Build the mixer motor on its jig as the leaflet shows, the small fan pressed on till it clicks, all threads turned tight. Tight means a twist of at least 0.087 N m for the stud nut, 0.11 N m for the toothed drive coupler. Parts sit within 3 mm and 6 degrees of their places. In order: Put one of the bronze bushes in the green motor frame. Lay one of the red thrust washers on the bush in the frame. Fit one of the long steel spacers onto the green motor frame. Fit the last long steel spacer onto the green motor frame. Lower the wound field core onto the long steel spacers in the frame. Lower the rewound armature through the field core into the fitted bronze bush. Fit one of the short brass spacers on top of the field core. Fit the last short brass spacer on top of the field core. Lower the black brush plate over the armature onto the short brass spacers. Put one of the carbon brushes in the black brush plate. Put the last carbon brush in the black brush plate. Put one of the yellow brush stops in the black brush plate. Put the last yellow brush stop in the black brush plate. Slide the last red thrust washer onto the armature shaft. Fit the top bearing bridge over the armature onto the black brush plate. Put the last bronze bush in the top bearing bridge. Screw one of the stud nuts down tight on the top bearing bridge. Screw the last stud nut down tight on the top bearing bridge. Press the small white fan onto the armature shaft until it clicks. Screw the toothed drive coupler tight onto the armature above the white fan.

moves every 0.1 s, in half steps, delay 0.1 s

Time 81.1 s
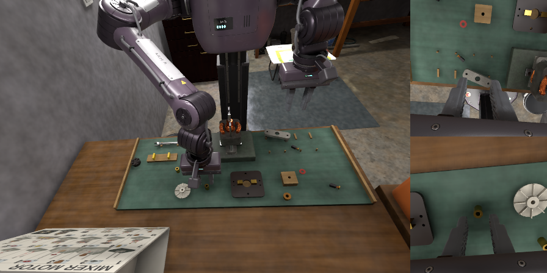C547 R484642332500600501400500503028e445535385 L558596359500600500400500503030e617503401

L558514487
L538510492
L520506496
hold
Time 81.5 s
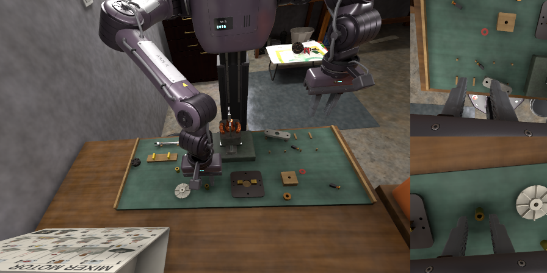C547 R484642332500600500400500503028e445535385 L569599356500600500400500503030e622506404

hold
hold
hold
hold
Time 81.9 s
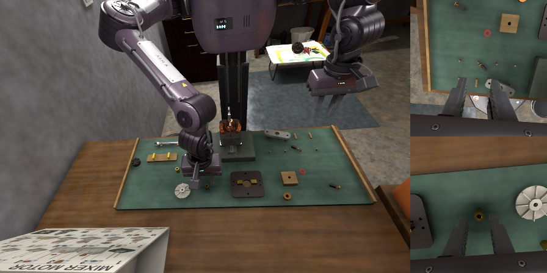C547 R484642332500600500400500503028e445535385 L570599355500600500400500503030e622506404

R496500502 L494498502e490494494
Le490494494
hold
R498498504
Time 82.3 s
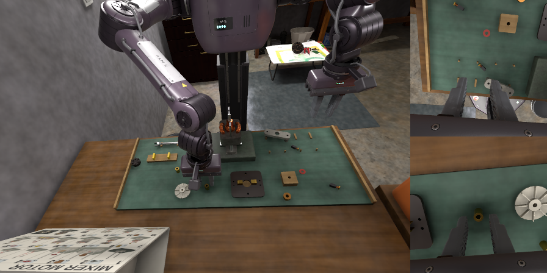C547 R484642332500600500400500503028e444535385 L569599355500600500400500503030e621505404

R498498504
R498500502
R500510502
R500522504
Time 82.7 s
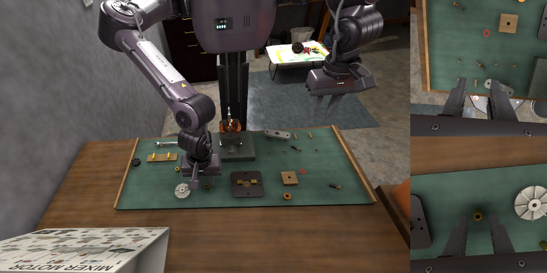C547 R484643332500600500400500503028e445536385 L569599355500600500400500503030e621505404

R498524504
R498518502
R498510502498500500500
hold
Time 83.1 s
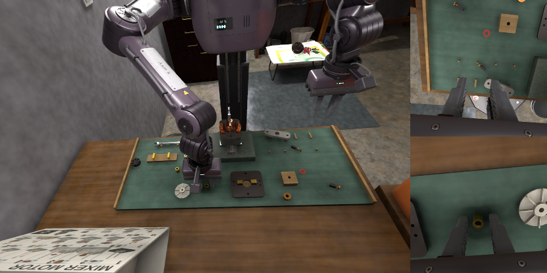C547 R484647332500600500400500503028e445538384 L569599355500600500400500503030e621505404

hold
R500498502500500500482
hold
hold
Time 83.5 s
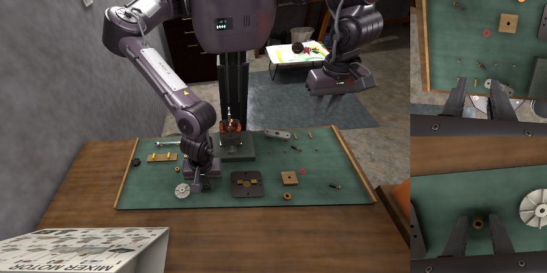C547 R484647332500600500400500503023e445539384 L569599355500600500400500503030e621505404

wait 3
R498498504500500500497
R498498504500500500497
R498498502500500500497
R498498502500500500497
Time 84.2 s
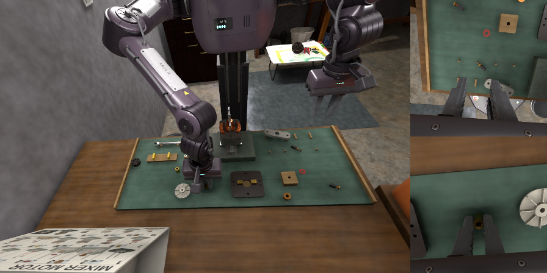C547 R484647332500600500400500503012e445539384 L569599355500600500400500503030e621505404

R500498502500500500497
R500496502500500500497
R500478504500500500497
R502456508500500500497
R506434514500500500497
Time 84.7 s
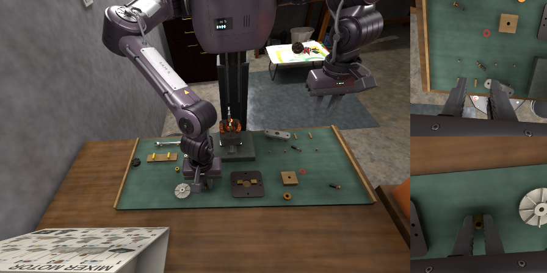C547 R484644332500600500400500503012e444536385 L569599355500600500400500503030e621505404

R512418522500500498497 L498498504
R514412526500500500497
R514410528500500500497
R520412532500500500497
